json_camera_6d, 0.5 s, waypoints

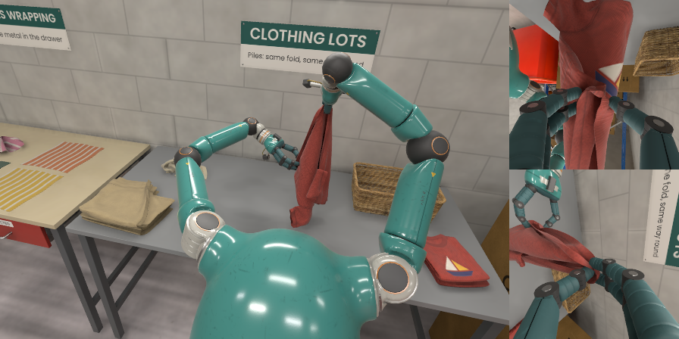R 236 -215 954, 15 14 98, 20 -97 11, 0, tips 0 -8 145, 12 1 146, -12 4 146. L 163 -28 1134, 76 61 -21, 53 -42 73, 36, tips 0 29 145, 12 -25 147, -12 -24 147. Base. Camera 828, 4 -85 -52
{"right": {"position": [0.236, -0.215, 0.954], "rotation": [-0.968, -0.180, 0.174, 0.200, -0.974, 0.108], "gripper": 0.000, "thumb": [0.000, -0.008, 0.145], "index": [0.012, 0.001, 0.146], "middle": [-0.012, 0.004, 0.146]}, "left": {"position": [0.163, -0.028, 1.134], "rotation": [-0.364, 0.670, 0.647, 0.534, -0.419, 0.735], "gripper": 0.036, "thumb": [0.000, 0.029, 0.145], "index": [0.012, -0.025, 0.147], "middle": [-0.012, -0.024, 0.147]}, "base": [0.000, 0.000, 0.000]}

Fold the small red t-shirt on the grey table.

{"right": {"position": [0.236, -0.215, 0.954], "rotation": [-0.968, -0.180, 0.174, 0.200, -0.974, 0.107], "gripper": 0.000, "thumb": [0.000, 0.016, 0.130], "index": [0.012, -0.018, 0.135], "middle": [-0.012, -0.016, 0.136]}, "left": {"position": [0.163, -0.028, 1.134], "rotation": [-0.364, 0.670, 0.647, 0.534, -0.419, 0.735], "gripper": 0.018, "thumb": [0.000, 0.019, 0.145], "index": [0.012, -0.016, 0.147], "middle": [-0.012, -0.014, 0.147]}, "base": [0.000, 0.000, 0.000]}
